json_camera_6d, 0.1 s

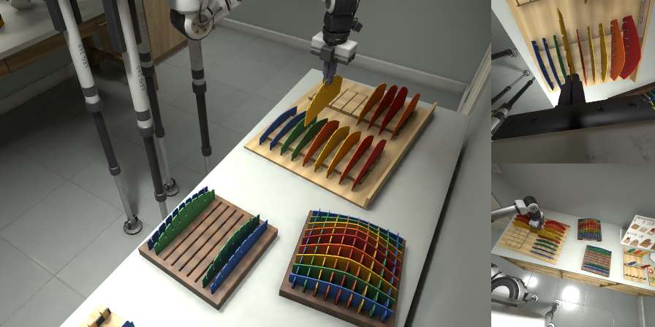R 234 -239 1084, 0 72 70, 80 42 -43, 1. Base. Camera 1631, 1 -72 -69
{"arm": {"position": [0.234, -0.239, 1.084], "rotation": [0.599, -0.560, 0.572, 0.801, 0.417, -0.429], "gripper": 0.001}, "base": [0.000, 0.000, 0.000]}

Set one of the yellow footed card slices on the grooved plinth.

{"arm": {"position": [0.194, -0.212, 1.053], "rotation": [0.600, -0.557, 0.575, 0.800, 0.419, -0.429], "gripper": 0.000}, "base": [0.000, 0.000, 0.000]}
